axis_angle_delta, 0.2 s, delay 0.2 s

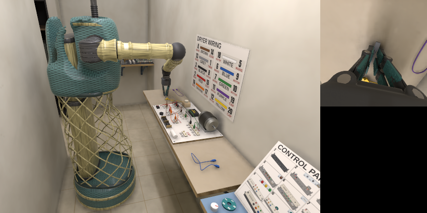R 547 290 869, 1 -6 -100, 100 9 0, 12. Base. Camera 441 -1426 1589, 3 89 -45, 100 -2 3

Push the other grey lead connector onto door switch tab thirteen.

position: 0.2 -0.7 1.1; rotation: -0.95 -0.06 0.30 1.6; gripper: 0.9
base: 0.0 0.0 0.0
